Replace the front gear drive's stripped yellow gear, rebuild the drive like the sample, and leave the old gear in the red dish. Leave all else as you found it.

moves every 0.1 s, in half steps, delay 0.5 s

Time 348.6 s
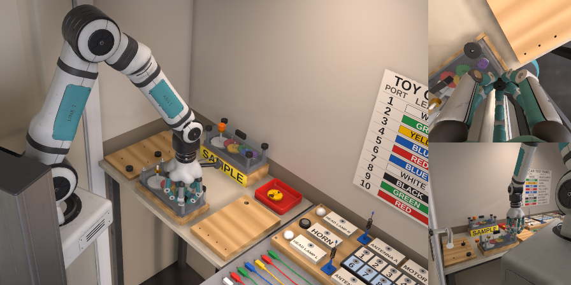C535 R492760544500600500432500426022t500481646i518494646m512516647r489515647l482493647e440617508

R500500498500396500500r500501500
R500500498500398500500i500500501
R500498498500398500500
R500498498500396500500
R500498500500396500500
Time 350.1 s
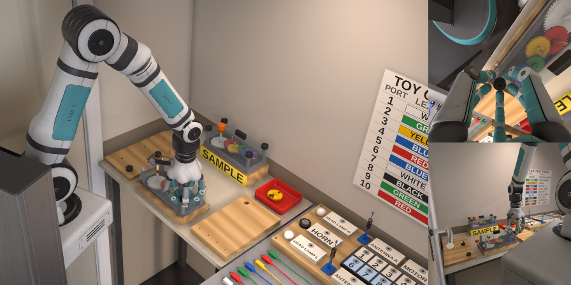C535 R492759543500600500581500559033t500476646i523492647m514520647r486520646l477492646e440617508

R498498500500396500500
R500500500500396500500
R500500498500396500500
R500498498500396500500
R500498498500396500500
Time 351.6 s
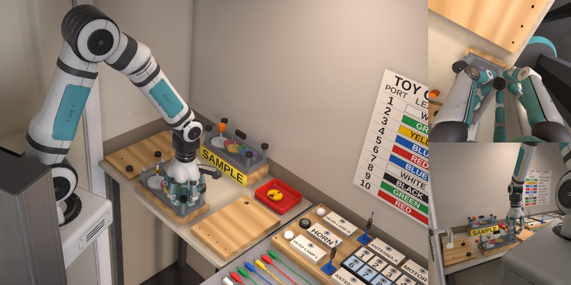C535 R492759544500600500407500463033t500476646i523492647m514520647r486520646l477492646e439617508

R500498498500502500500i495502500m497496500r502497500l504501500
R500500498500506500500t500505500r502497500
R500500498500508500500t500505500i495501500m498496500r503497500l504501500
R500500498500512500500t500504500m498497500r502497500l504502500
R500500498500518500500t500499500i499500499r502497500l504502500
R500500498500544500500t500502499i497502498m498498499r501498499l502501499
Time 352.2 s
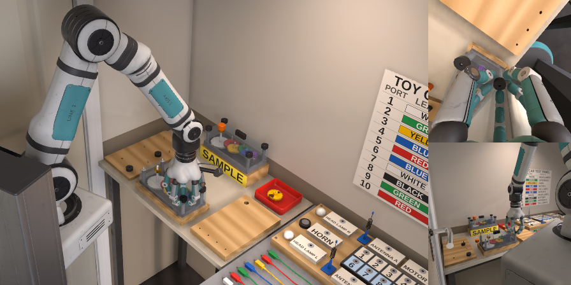C535 R492759544500600500408500462031t500477646i522493646m513519646r486520646l477492646e440617508

R500500498500576500500t500506497i491504495m495493495r504494496l507501496
R500500498500594500500t500510495i486505492m492489492r507490493l512503492
R500498500500600500500t500511494i484506491m490488491r509488492l515504491
R500498500500602498500t500510495l514504492
R500498500500602498500m491489492r508489493
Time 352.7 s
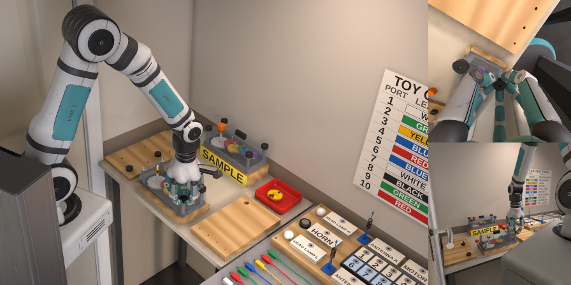C535 R492759543500600500403500475022t500481647i518494647m511514647r489516647l482495647e440617508

R500496500500600500500i486506492l514503493
R500496500502600500500
R500498498500602500500
R500498498500602500500
R500498500500600500500
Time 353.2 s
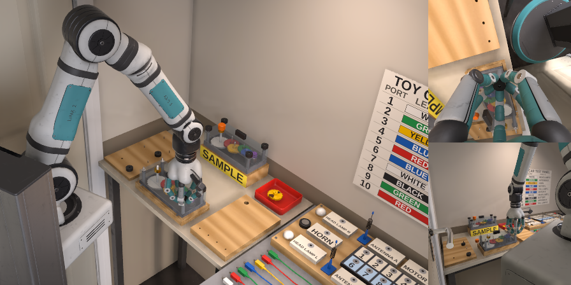C535 R492760543500600499416500554018t500484646i516494646m510513646r489515646l483496646e440617508

R500498498500600500500
R502498498500600500500
R502498498500602500500
R502496498502602500500
R502498498502600500500i485507491m490489492l513502493
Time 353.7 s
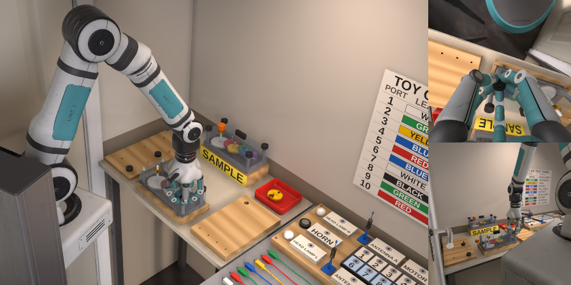C535 R492760543500600500506500600018t500484646i516494646m510513646r489515646l483496646e440617508

R500498498500600500500
R500496498500602500500
R502498498500602500500
R502498498500600500500
R499496496500600500500
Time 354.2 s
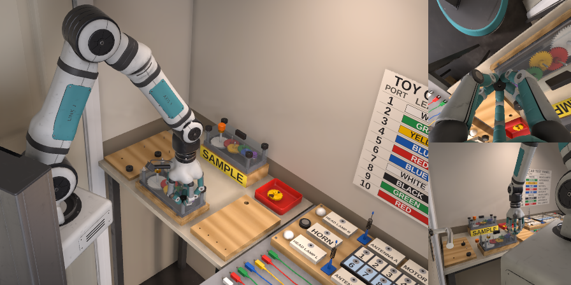C535 R492760544500600500585500552018t500483646i516494646m511513646r490515646l483496646e440617508

R499496496500600500500
R499498496500600500500
R500496498500602500500
R500496498500602500500
R500496498500600500500
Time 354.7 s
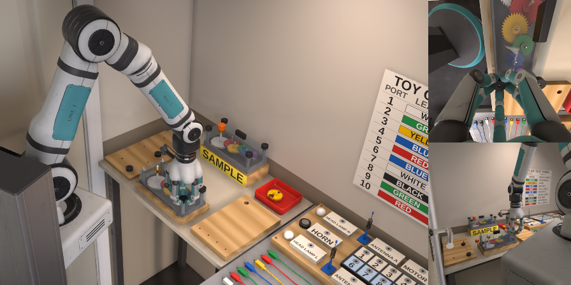C535 R492760544500600500591500459018t500483646i516494646m510513646r489515646l483495646e440617508

R500498498500600500500
R500498498500602500500
R500496498500602500500
R500496498500598500500
R500498498500566500500
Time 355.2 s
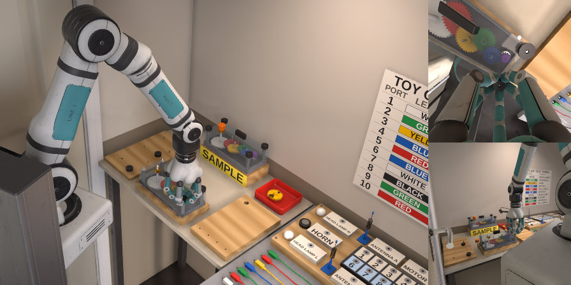C535 R492760544500600500528500404018t500483646i516494646m510513646r489515646l483495646e440617508

Ri486508491m490490493r509490493
R498496498500504500500t500509495i487507492m491491494r508491494l511502494
Rt500507496i490506494m493493495r506494496l509501496
hold
Rt500506497i491505495m494494496r506494496l508501496
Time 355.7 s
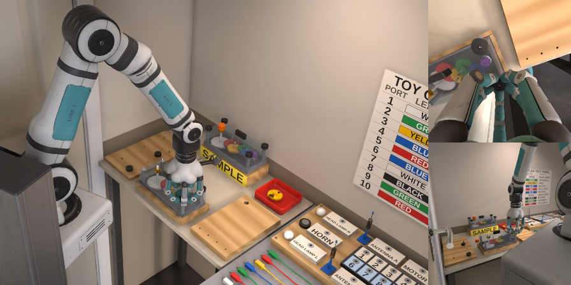C535 R492760543500600500433500426018t500484646i516494646m510514646r489515646l483495646e440617508

R500498498500498500500t500502499i496502498m498497498r503497498l503501498
R500498498500496500500t500499500i500499500m501500500r500499500l500500499
R498498498500494500500i501500500r500501500l499500500
R498498498500490500500m500501500
R500498498500458500500t500499500i501500500m500501500r500501500l499500500
R500498498500420500500t500498500i502500500m501502500r499502500l498499500
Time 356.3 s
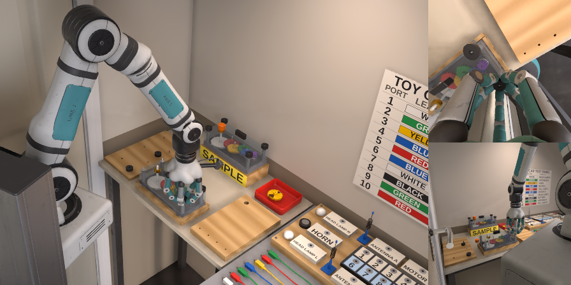C535 R492760543500600500429500429019t500483646i516495646m510514646r489516646l482495646e440617508

R500498498500402500500t500495500i505498500m503504500r497504500l496498500
R498498498500398500500t500494500l496498500
R500498500502396500500t500496500r498502500
R500498500502396500500l499499500
R500500498500396500500
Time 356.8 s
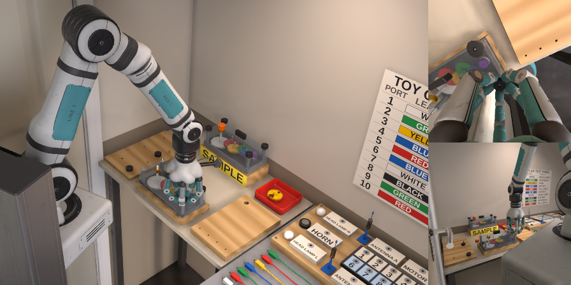C535 R492760543500600500449500414023t500481647i518494647m511516647r488517646l480495646e440617508

R500500498500396500500m501500500
R500498498500396500500
R500498498500396500500
R500498498500396500500
R500500498500398500500
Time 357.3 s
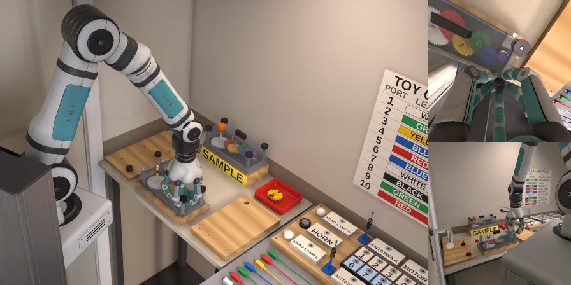C535 R492759544500600500543500410033t500475647i523492647m514520647r485520646l477493646e440617508

R500500498500398500500
R500498498500396500500
R500498498500396500500
R500498500500396500500
R500500500500396500500
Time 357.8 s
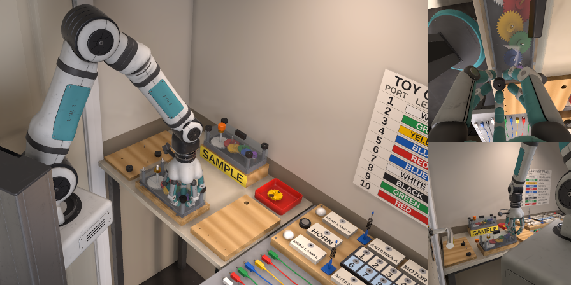C535 R492759543500600500599500487033t500475647i523492647m514519647r485520646l477492646e440617508

R500498498500396500500
R500498498500396500500
R500498498500396500500
R500500498500396500500
R500500498500396500500
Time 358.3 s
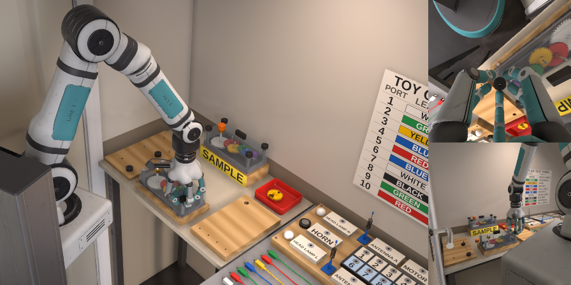C535 R492759543500600500572500569033t500475647i523492647m514519647r485520646l477492646e440617508

R500498500500398500500
R500498500500398500500
R500498498500396500500
R500498498500396500500
R500498498500396500500
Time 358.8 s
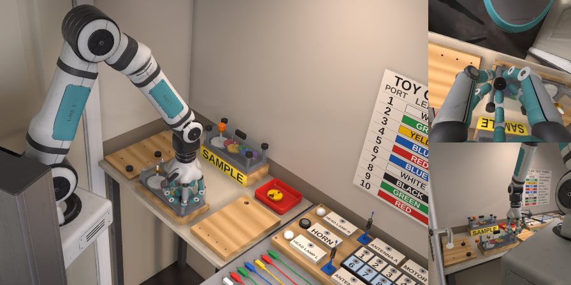C535 R492760543500600500471500596033t500475647i523492647m514519647r485520646l477492646e440617508

R500498498502396500500
R498500498502396500500
R498500498500416500500
R500498498500458500500
hold
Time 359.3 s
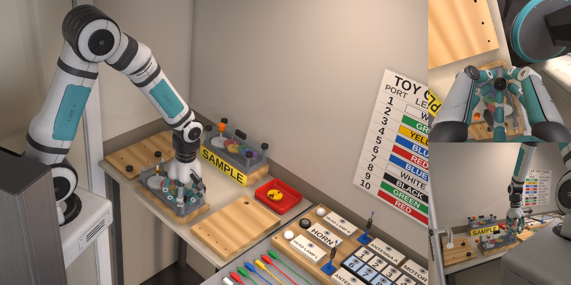C535 R492759543500600499404500528033t500475647i523492647m514519647r485520646l477492646e440617508

hold
hold
R500500498500502500500t500503500i497501500m498497500r502498500l502501500
R500500498500504500500t500505500i495502500m497496500r503497500l504501500
R500500500500506500500t500505500i495502500m497496500r503496500
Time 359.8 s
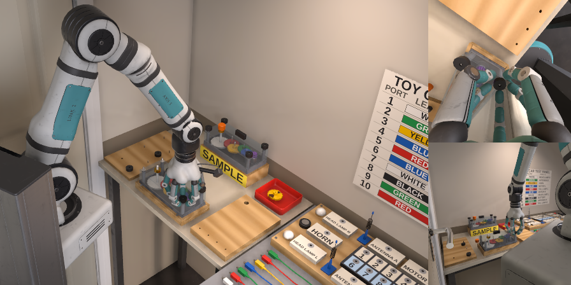C535 R492759543500600500408500461033t500475647i523492647m514519647r485520646l477492646e440617508

R500500500500510500500t500505500i495502500m496496500r503496500l504501500
R500500498500514500500t500504500i496501500m497497500r503496500l504501500
R500498498500522500500m499500499l504501500
R500498498500552500500t500503498i496502497m497496497r502497498l502501498
R500500498500584500500t500507496i491504494m493491494r505492494l507503495
R500500498500598498500t500510495i486505492m490487492r508488492l511504493
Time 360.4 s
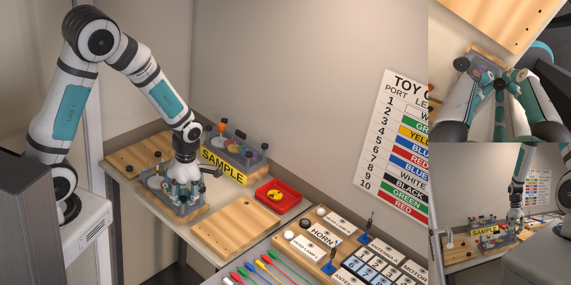C535 R492760544500600500406500465025t500480647i519494647m512516647r488517647l480493646e440617508

R500498500500602498500t500510494i486506491m490486491r508487491l512504493
R500496500500602500500i487506492m491487492r508487492l512503494
R500496498500600500500
R500498498500600500500
R500498498500604500500
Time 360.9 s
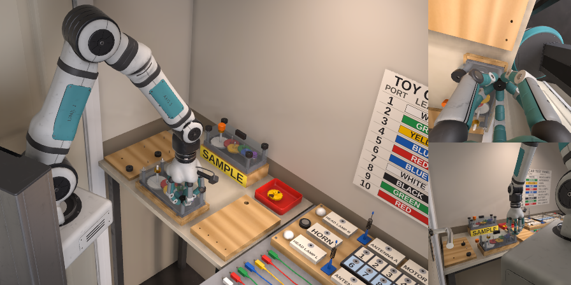C535 R492760543500600500400500504021t500482646i516494646m511515647r489516646l483495645e440617508

R500496498500606500500
R500496498500604500500
R500496498500604500500
R500498498500606500500t500510495i488507493m492488492r506487492
R500498498500606498500
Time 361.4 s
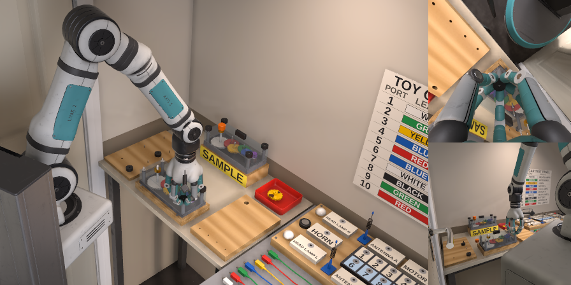C535 R492760543500600499455500589019t500483646i515494646m510514646r490515646l483495645e440617508

R500496498500604498500
R500496498500602500500
R500496498502602500500
R500498498502602500500
R500496498500602500500
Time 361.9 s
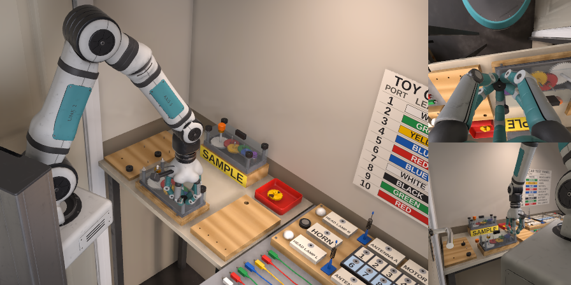C535 R492760544499600500552501585019t500483646i515494646m510514646r490515646l483495645e440617508

R500496498500600500500
R499496496500600500500
R499498496500602500500
R500498498500600500500
R500496498500600500500
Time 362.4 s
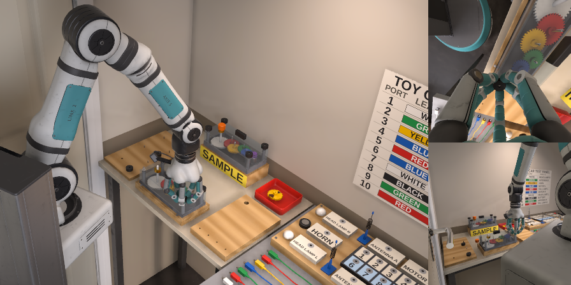C535 R492760544500600500599500514019t500482646i515494646m510514646r489515646l483494645e440617508

R500496498500602500500
R500496498500602500500
R500496498500600500500
R500496498500600500500
R498496498500600500500t500511494i488508492m493487492
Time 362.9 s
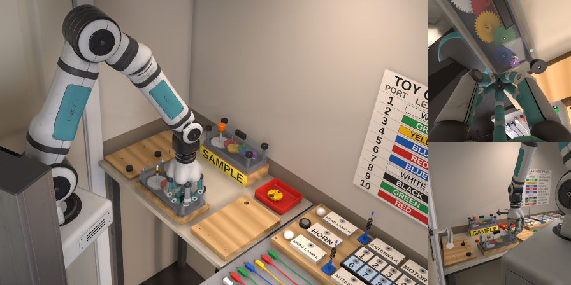C535 R492760544500600500561500421019t500482646i515494646m510514646r489515646l483494645e440617508

R498498498500600498500
R500498498500582498500
R500496498500542500500
hold
Rt500508496i492506495m496491495r503490495l507502496
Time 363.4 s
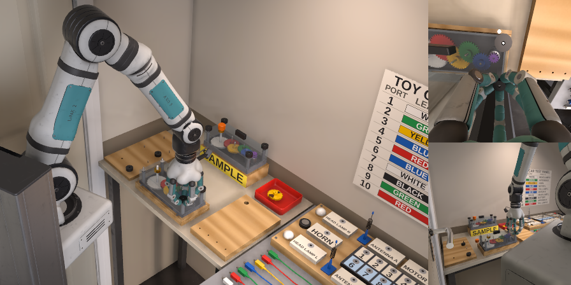C535 R492760543500600500469500405019t500482646i515494646m510514646r489515646l483494645e440617508

hold
hold
hold
hold
hold
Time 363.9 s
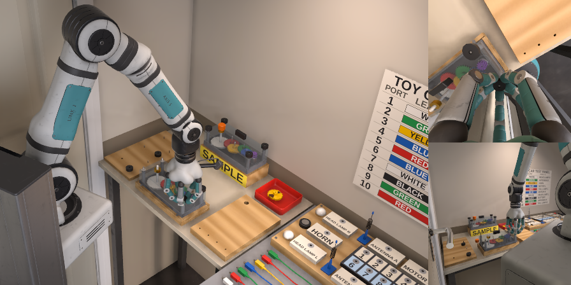C535 R492760543500600500429500430019t500482646i515495646m510514646r489515646l483494645e440617508

Rt500504498i496503498m498495498r503495497l504501498
R498496500500496500500t500501500i499500500m500499500r500499500l501500500
R498496500500494500500t500499500i501500500m500501500r499500500l499500500
R500494498500486500500r499500500
R500496498500450500500t500499499i500500499m500500499r499501499l499500499
R500498498502414500500i501500499m501500499l499500499
R500498498500400500500t500496500i504498500m503503500r498503500l496499500
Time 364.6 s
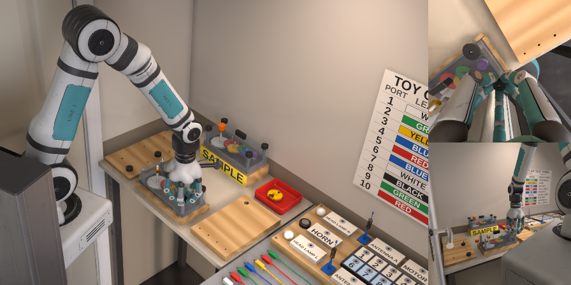C535 R492760543500600500430500428021t500482646i516495647m511515647r488515646l482494646e440617508

R500498498500398500500i504498500m503503500l496499500
R498500498500396502500
R500500498500396500500i503499500r500501500l499500501
R500498498500396500500t500499500m501501500r500501500
R500498498500396500500
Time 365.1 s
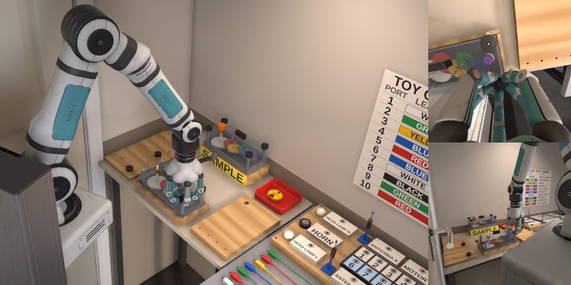C535 R492759543501600500479500402025t500479646i518494646m512516646r487517646l480493645e439617508

R500498498500396500500
R500500498500396500500
R500500500500396500500l499500500
R500498500500396500500
R500498498500396500500
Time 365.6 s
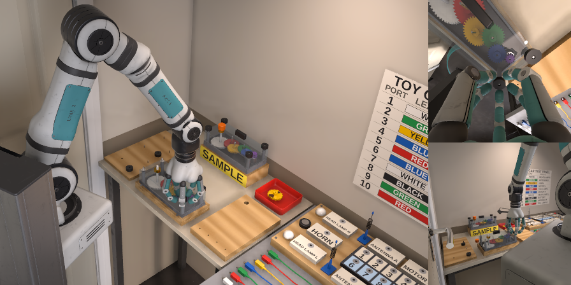C535 R492759543500600500564500423031t500476646i522492646m514519646r486519646l477492646e439617508

R500498498500398500500r500501500
R500498498500398500500
R500498498500396500500
R500500498500396500500
R500500498498396500500
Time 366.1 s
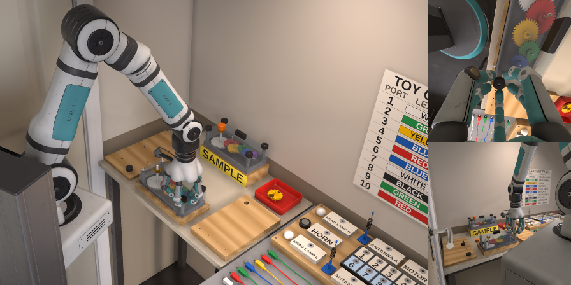C535 R492759544500600500598500521032t500476646i523492646m514520646r486519646l477492646e439617508

R500498500498396500500
R500498500500396500500
R500498498500396500500
R500498498500396500500
R500498498500396500500
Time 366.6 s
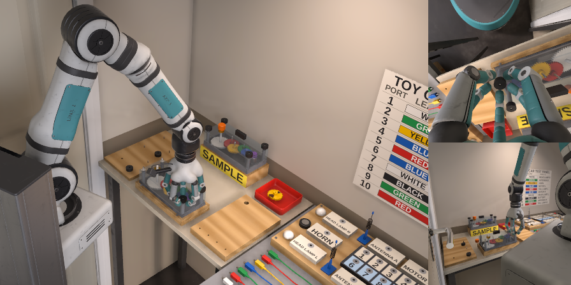C535 R492759543500600500545500589032t500476646i523492646m514520646r486520646l476492646e439617508

R500500498500398500500
R500500498500398500500
R500498498500396500500
R500498498500396500500
R498500498500396500500
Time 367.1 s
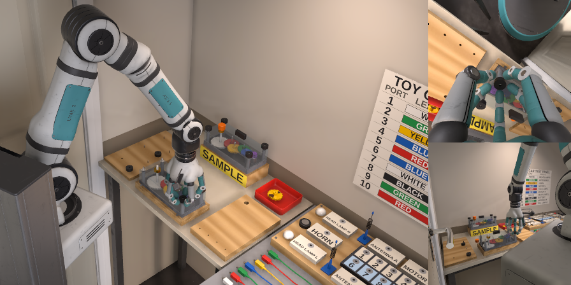C535 R492759544500600499441501581032t500476646i523492646m514520646r486520646l476492646e439617508

R498500498500396500500
R500498498500424500500
R500498498502466500500
hold
hold
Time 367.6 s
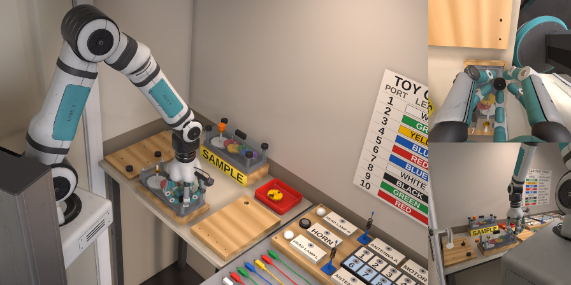C535 R492759543500600499400500495032t500476646i523492646m514520646r486520646l476492646e439617508

hold
hold
hold
R500500498
hold
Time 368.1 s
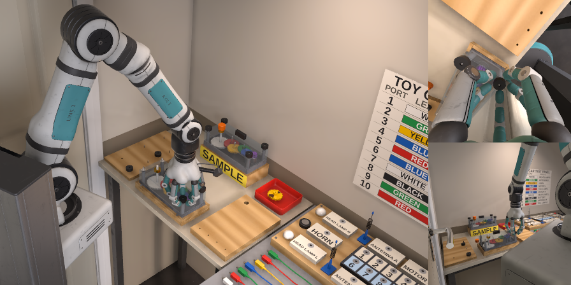C535 R492759543501600500408501461032t500476646i523492646m514520646r486520646l476492646e439617508

R500500500
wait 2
R500500498500502500500t500502500i499501500m499499500r501499500l502501500
R500500498500504500500t500505500i496502500m497496500r502497500l504501500
R500498498500506500500
R500498498500510500500t500505500i496501500m497496500r502496500l505501500
R500500498500514500500t500504500i496501500m497496500r502496500l505502500
R500500498500522500500i496501500r503496500
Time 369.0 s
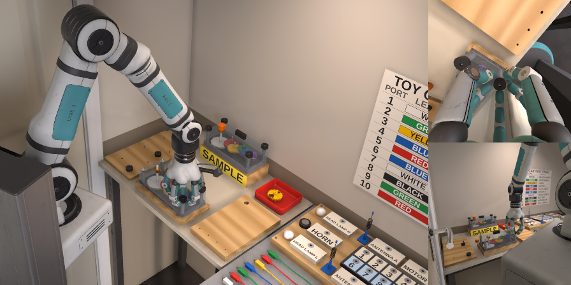C535 R492760544501600500408501461032t500476646i523492646m514520646r486520646l476492646e439617508

R500500498500552500500t500501499i498500499m498498499r501499499l502501499
R500500498500584500500t500505497i493502496m494493495r504495496l508502495
R500500498500598500500t500509495i488504493m491489492r507490493l513503492
R500500498500600500500t500510494i487505492m490488490r508489492l515504491
R500498498500602500500t500510495m490488491r507489493l514504492
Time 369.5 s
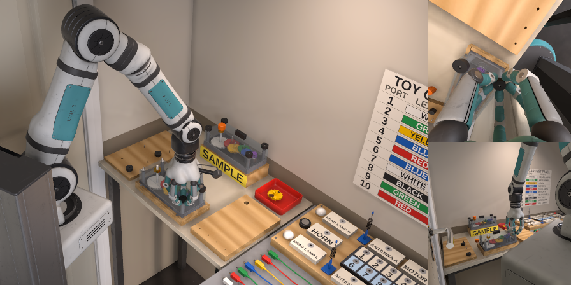C535 R492760544501600500405501468022t500482647i518494646m511515647r488516646l481494647e440617508

R500498500500602500500t500509495
R500498500502600500500m490489492
R500496498502600500500
R500496498500602500500
R500498498500602500500
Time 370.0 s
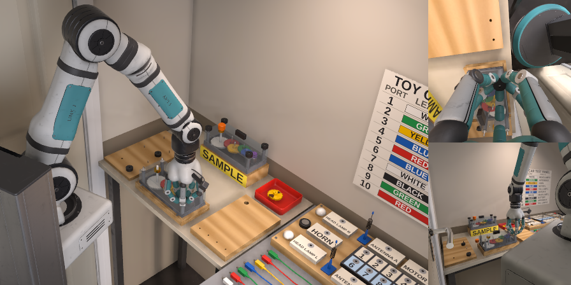C535 R492760543500600500409500541019t500483646i516495645m511514646r489514645l483494646e440617508

R500498498500600500500
R500496498500600500500i489503494
R500496500502602500500
R500498500502602500500
R500498498500600500500
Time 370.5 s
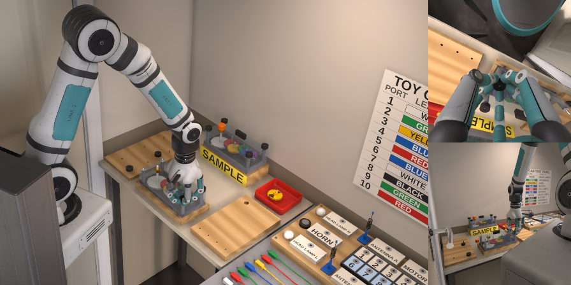C535 R492760543500600500492500600018t500483646i516495645m511514646r489514645l483494646e440617508

R500496498500600500500
R500496498502602500500m488490492
R502498498502602500500
R500498498500602500500t500508496i491506495m487493493r503489495l512501494
R500496498500602500500t500510495i490507493m485492491r503488494l513500493
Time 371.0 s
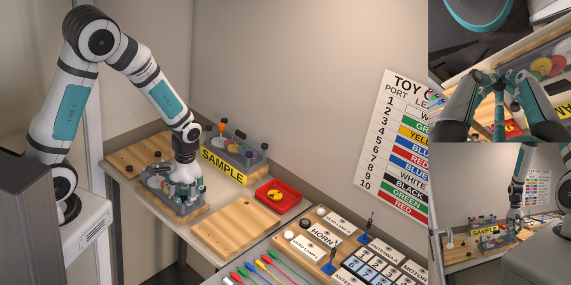C535 R492760544500600500578500563019t500483646i516495645m511513646r490514645l483494646e440617508

R500496498500602500500i491509494m484493492r502487494l514498494
R500498498500602500500m484493492r501486494l515497493
R499498496500602500500i493510495m484494492l516496493
R499496496502602500500
R500496498502600500500i494514495r497484494l516493493
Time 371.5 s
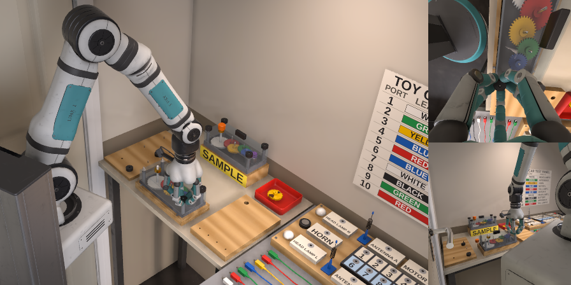C535 R492760544500600500596500472019t500483646i514492645m513512646r492516645l482498646e440617508

R500496498500582500500
R500498498500556500500i494515494r496483493l517492491
R500498498500494500500
R500498498500476500500
hold
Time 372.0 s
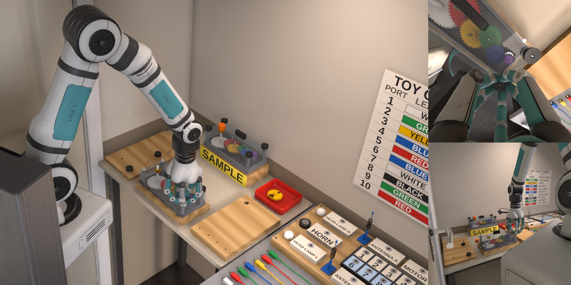C535 R492760544500600500532500405018t500483646i514491645m510513646r494517645l482498646e440617508

hold
hold
Rt500509495i494512495m491493494r499486494l515496493
Rt500504498i497504498m496498498r500495498l506498498
Rt500499500i501500500m500501500r499500500l499500500
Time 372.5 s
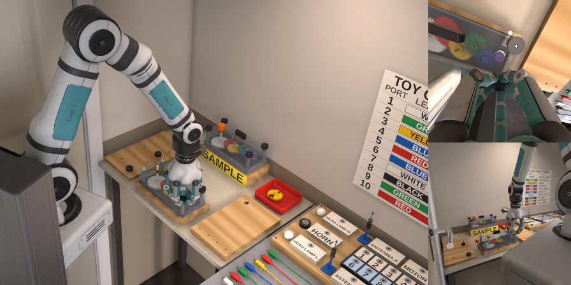C535 R492760543500600500514500401018t500483646i514492645m509513645r492516645l482496646e440617508

Rr499500500
Rt500499500i501501500m500501500r499500500
Rt500499500i501501500r498500500l500499500
Rt500498500i502500500m501502500r498501500l498498500
Rt500493500i507500500m504506500r494505500l494497500
Rt500493500i510500500m505507500r493505500l493496500
Ri508501501r494503501l496497501
Rm502503501r497501501
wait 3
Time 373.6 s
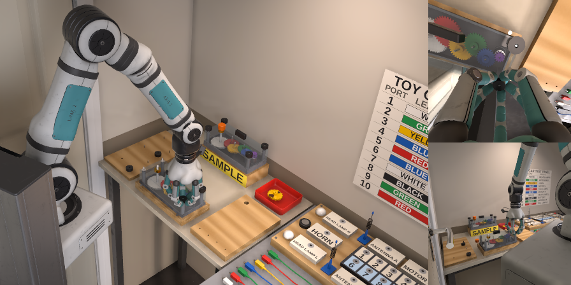C535 R492760543500600500513500401026t500479646i518490645m512516646r490519645l479495646e440617508

R500496498
R498480500
R497464503500498500500
R484458518500478500500
R466460538500452500500
R449468556500426500500
R439480567500406500500
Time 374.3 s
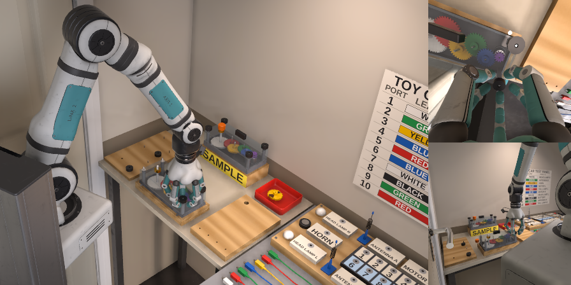C535 R492759543500600500513500401038t500473646i525491646m516522647r484522646l474492647e439617508

R437490574500396502500
R435496574500394502500
R435502574502396502500
R435506574502396502500
R437512574500394502500
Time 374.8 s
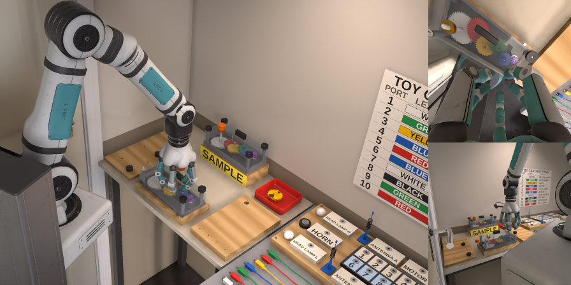C535 R483750553501600500554500416038t500473646i525492646m516522647r484522646l474492647e430614506

R437516574500394502500
R438524571500394502500
R440532569502396502500
R447544563502398502500
R453554554502402502500
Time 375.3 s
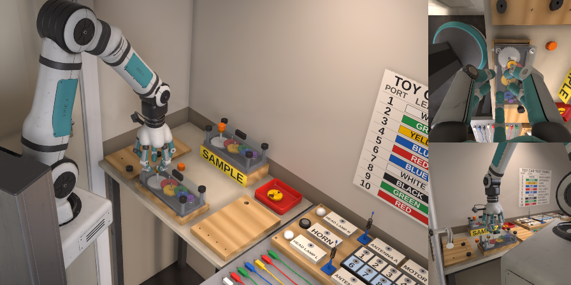C535 R465750574500600500600500500038t500473646i525491646m516522647r484522646l474492647e427615515

R467554536500428502500
R484546518502462500500
R495528503502484500500
R500510498
hold
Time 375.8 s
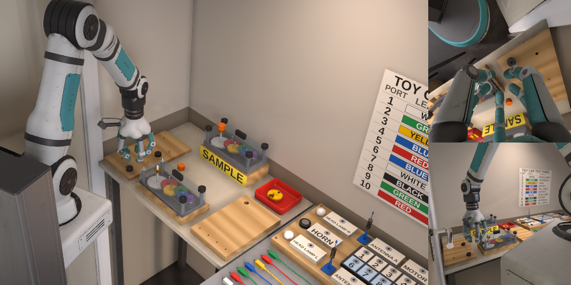C535 R450758592500600500561500579038t500473646i525491646m516522647r484522646l474492647e426620527

hold
hold
hold
hold
hold
